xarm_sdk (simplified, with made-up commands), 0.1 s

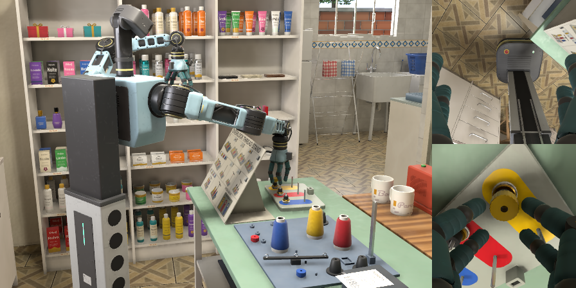R 584 -320 63, 0 0 -100, 99 12 0, 33, tips 18 -25 131, 19 24 131, -19 24 131, -19 -24 131. L 472 147 417, 0 0 -100, 0 -100 0, 112, tips 19 66 131, 19 -66 131, -19 -66 131, -19 66 131. Base. Camera -1008 -1306 672, 75 62 -24, 64 -77 -1
right.set_servo_cartesian([583.6, -320.3, 62.5, -179.8, -0.1, 97.0])
right.set_gripper_position(249)
right.move_thumb(18.3, -24.6, 130.9)
right.move_index(18.6, 24.4, 131.1)
right.move_middle(-18.6, 24.4, 130.9)
right.move_ring(-18.6, -24.2, 131.2)
left.set_servo_cartesian([472.0, 146.9, 417.4, -180.0, 0.1, 0.0])
left.set_gripper_position(850)
left.move_thumb(18.6, 66.1, 131.0)
left.move_index(18.6, -66.1, 131.0)
left.move_middle(-18.6, -66.1, 131.0)
left.move_ring(-18.6, 66.1, 131.0)
base.move(0.0, 0.0, 0.0)

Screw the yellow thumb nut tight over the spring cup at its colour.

right.set_servo_cartesian([593.9, -315.7, 62.5, -180.0, -0.1, 131.0])
right.set_gripper_position(248)
right.move_thumb(18.3, -24.5, 130.9)
right.move_index(18.6, 24.6, 131.1)
right.move_middle(-18.6, 24.1, 130.7)
right.move_ring(-18.6, -24.0, 130.8)
left.set_servo_cartesian([471.9, 147.1, 417.3, -179.9, 0.1, 0.0])
